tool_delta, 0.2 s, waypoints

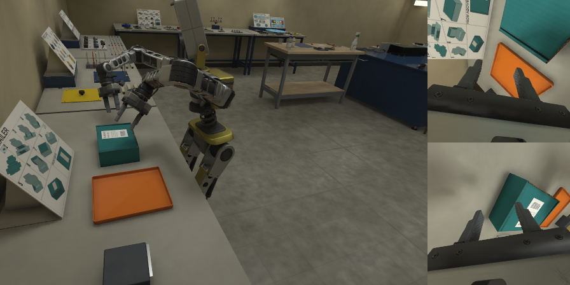R -472 584 1275, 27 87 -42, 83 -43 -35, 60. L -324 510 986, -42 72 -55, 70 64 30, 60. Base. Camera 708, 4 50 86, 100 -9 0

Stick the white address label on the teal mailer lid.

done
